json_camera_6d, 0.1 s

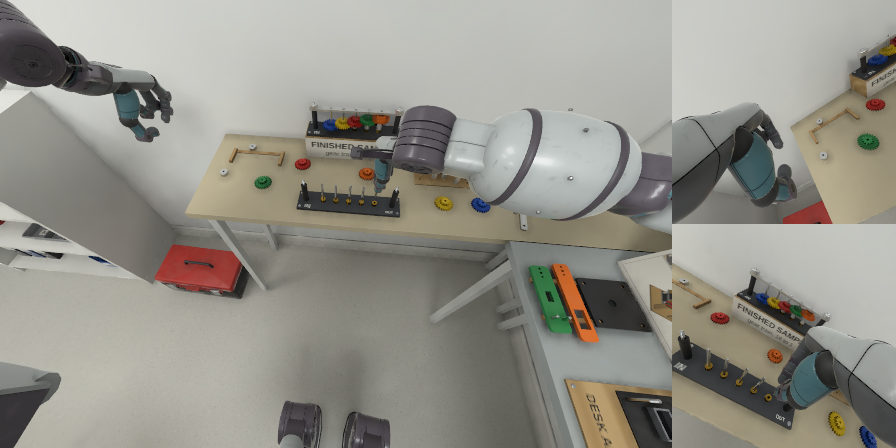R 109 -105 634, -7 54 84, 9 -83 54, 0, tips 21 45 153, 25 68 155, 9 55 83. L -408 -222 584, -1 53 85, -10 84 -53, 18, tips 24 -31 133, 26 -85 136, 9 -54 93. Base. Camera 577, 0 -54 -84
{"right": {"position": [0.109, -0.105, 0.634], "rotation": [-0.993, -0.115, -0.006, 0.093, -0.834, 0.544], "gripper": 0.000, "thumb": [0.021, 0.045, 0.153], "index": [0.025, 0.068, 0.155], "middle": [0.009, 0.055, 0.083]}, "left": {"position": [-0.408, -0.222, 0.584], "rotation": [0.995, 0.087, -0.046, -0.098, 0.842, -0.530], "gripper": 0.018, "thumb": [0.024, -0.031, 0.133], "index": [0.026, -0.085, 0.136], "middle": [0.009, -0.054, 0.093]}, "base": [0.000, 0.000, 0.000]}

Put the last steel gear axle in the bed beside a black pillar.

{"right": {"position": [0.109, -0.093, 0.652], "rotation": [-0.993, -0.115, -0.005, 0.094, -0.833, 0.545], "gripper": 0.000, "thumb": [0.023, 0.049, 0.152], "index": [0.026, 0.063, 0.153], "middle": [0.009, 0.055, 0.083]}, "left": {"position": [-0.408, -0.222, 0.583], "rotation": [0.995, 0.087, -0.046, -0.098, 0.843, -0.530], "gripper": 0.018, "thumb": [0.024, -0.032, 0.132], "index": [0.026, -0.085, 0.136], "middle": [0.008, -0.054, 0.093]}, "base": [0.000, 0.000, 0.000]}
